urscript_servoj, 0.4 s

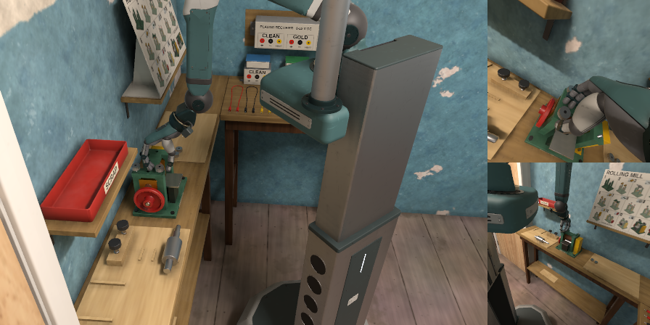R joints -57 56 121 -35 15, 304 412 172, -12 11 -99, 72 70 0, 36, tips 15 21 124, 24 72 125, 6 72 125. Torso joints 936. Base. Camera -623 808 890, 65 -49 -58, -59 -81 2
servoj([-0.9867, 0.9763, 2.1144, -0.6080, 0.2688])
rq_move(160)
set_thumb([0.015, 0.021, 0.124])
set_index([0.024, 0.072, 0.125])
set_middle([0.006, 0.072, 0.125])
set_torso([0.936])
set_base([0.000, 0.000, 0.0000])

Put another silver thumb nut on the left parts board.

servoj([-0.9863, 0.9765, 2.1151, -0.6100, 0.2694])
rq_move(186)
set_thumb([0.015, 0.026, 0.124])
set_index([0.024, 0.067, 0.125])
set_middle([0.006, 0.067, 0.125])
set_base([0.000, 0.000, 0.0002])
